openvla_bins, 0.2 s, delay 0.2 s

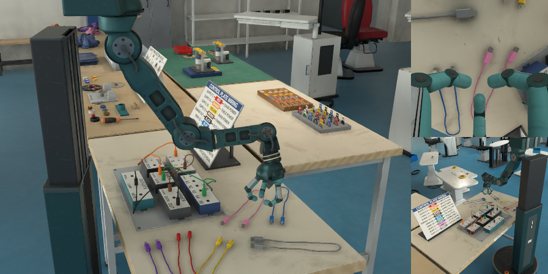R 186 219 1673, -26 87 42, -73 -46 50, 28, tips 0 -22 136, 19 11 136, -19 11 136. Base. Camera 1744, 0 -93 -37

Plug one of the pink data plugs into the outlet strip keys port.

116 142 136 103 76 122 48 128 128 128 128 128 128 128 128 128 128 128 128
